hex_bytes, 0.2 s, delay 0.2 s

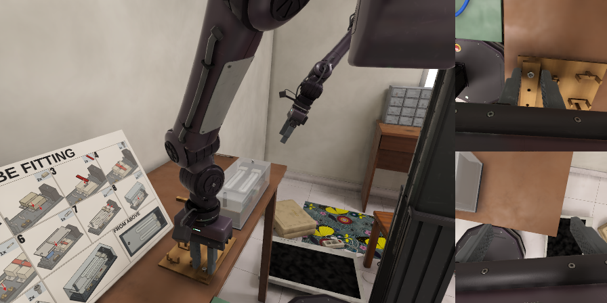R 232 301 1002, -41 91 6, 15 0 99, 104. L -43 421 433, 1 100 0, -92 0 40, 26. Base. Camera 454, 1 35 94, 100 -2 0

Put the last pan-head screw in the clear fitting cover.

7FD8007FD8008008000EF8027F47FD7EF80E800FFF800800800
